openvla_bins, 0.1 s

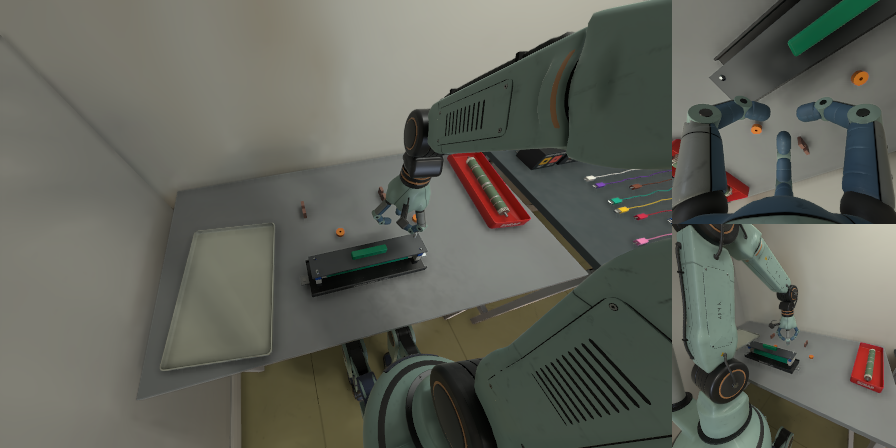R 155 -7 573, -1 56 83, -66 -63 42, 33, tips 0 -25 133, 21 12 132, -21 12 132. Base. Head -14 56. Camera 591, 0 -56 -83

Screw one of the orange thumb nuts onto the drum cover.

142 122 139 127 116 111 61 128 128 128 128 128 128 128 128 128 128 128 128 128 128
